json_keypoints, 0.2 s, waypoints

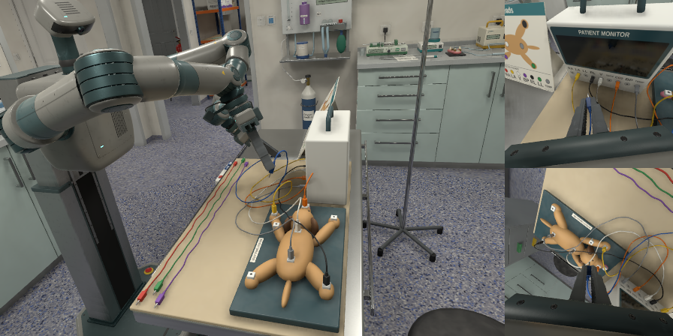R 672 -60 227, 41 -10 -91, -40 87 -28, 11. L 617 230 129, 63 32 -71, 44 -90 0, 11. Base. Camera 899 -871 641, -29 85 -44, 96 27 -10
{"right": {"points": [622.2, -48.3, 335.4, 678.0, -73.4, 231.0, 665.7, -46.6, 222.5]}, "left": {"points": [541.2, 192.1, 213.7, 623.9, 216.2, 128.8, 610.2, 243.8, 128.8]}, "base": [0.0, 0.0, 0.000]}

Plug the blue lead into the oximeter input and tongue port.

{"right": {"points": [639.5, -4.3, 318.7, 704.4, -18.7, 218.2, 698.9, 0.1, 214.0]}, "left": {"points": [562.0, 183.8, 204.7, 645.8, 199.8, 119.7, 639.8, 218.8, 119.8]}, "base": [-0.1, -0.1, 0.000]}
